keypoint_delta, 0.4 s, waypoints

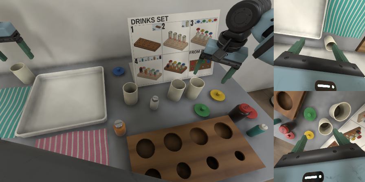R 272 338 340, 0 100 -1, -87 1 49, 89. L -477 314 421, 0 100 1, -99 0 -13, 92. Base. Head 12 52. Camera 487, 0 79 62, 100 0 0

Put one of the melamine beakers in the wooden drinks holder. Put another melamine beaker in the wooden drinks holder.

R483530515490500493512501506 L428544527506501493492501509 B500500500 E500500
